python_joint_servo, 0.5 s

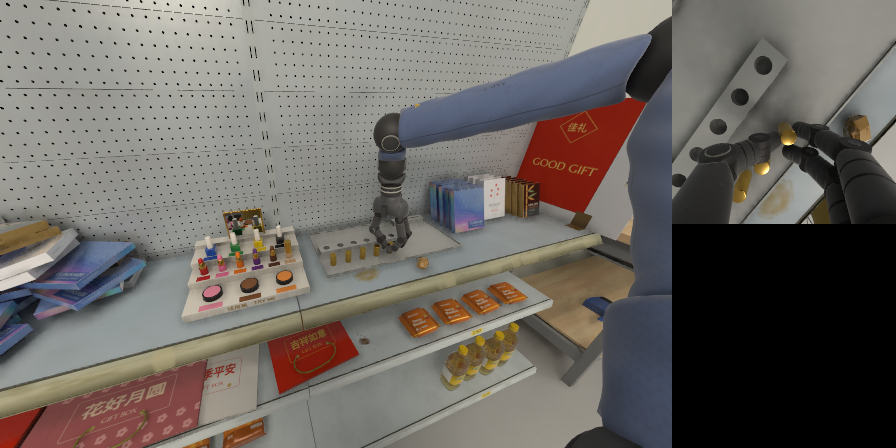R joints 141 45 -140 113 -73 26 -70, 678 -392 41, -3 -6 -100, -81 -58 6, 5, tips 0 -14 175, 15 19 178, -15 9 175. Torso joints 527. Base. Head -18 28. Camera 142 -35 450, 84 -27 -47, -31 -95 0
arm.servo_j([2.462, 0.794, -2.441, 1.974, -1.278, 0.457, -1.223])
arm.gripper.move(0.005)
arm.move_thumb(0.000, -0.014, 0.175)
arm.move_index(0.015, 0.019, 0.178)
arm.move_middle(-0.015, 0.009, 0.175)
torso.move(0.527)
base.move(0.000, 0.000, 0.000)
head.move(-0.316, 0.487)

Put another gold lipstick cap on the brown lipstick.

arm.servo_j([2.481, 0.792, -2.434, 1.967, -1.298, 0.478, -1.235])
arm.gripper.move(0.000)
arm.move_thumb(0.000, -0.004, 0.171)
arm.move_index(0.015, 0.006, 0.174)
